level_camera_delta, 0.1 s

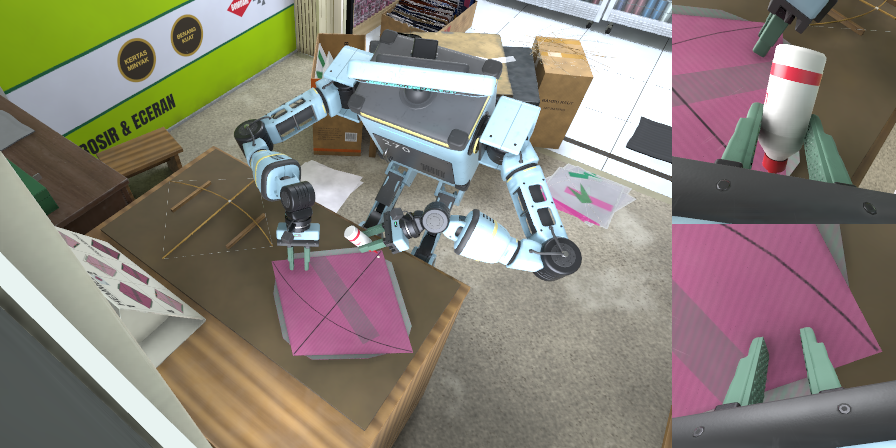R -93 1011 728, -1 93 -36, -100 0 2, 30. L 84 956 768, -87 50 1, 1 0 100, 36. Base. Camera 1034, 1 75 66, 100 -1 0

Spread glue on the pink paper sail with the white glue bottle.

R500501500500500500501 L501501501500500506464 B500500500
